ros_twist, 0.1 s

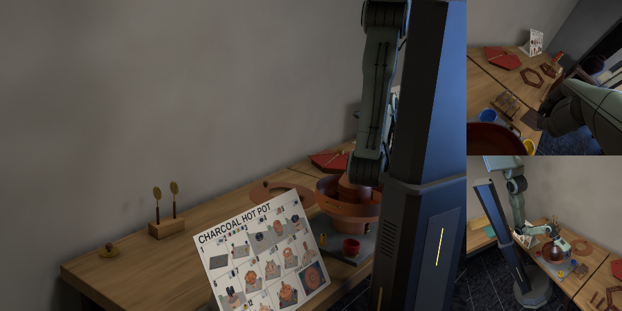R 290 -326 256, 3 -7 -100, 34 -94 8, 0, tips 19 48 148, 30 64 150, 8 64 150, -14 51 67. Base. Camera -879 1102 872, 79 -52 -34, -54 -84 2

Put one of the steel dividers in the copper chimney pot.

twist: {linear: {x: -0.085, y: 0.095, z: 0.003}, angular: {x: -0.01, y: 0.00, z: 0.84}}
gripper: {position: 0.000}
thumb: {thumb_x: 0.000, thumb_y: 0.000, thumb_z: 0.000}
index: {index_x: 0.000, index_y: 0.000, index_z: 0.000}
middle: {middle_x: 0.000, middle_y: 0.000, middle_z: 0.000}
ring: {ring_x: 0.000, ring_y: 0.000, ring_z: 0.000}
cmd_vel: {linear: {x: 0.000, y: 0.000}, angular: {z: 0.00}}
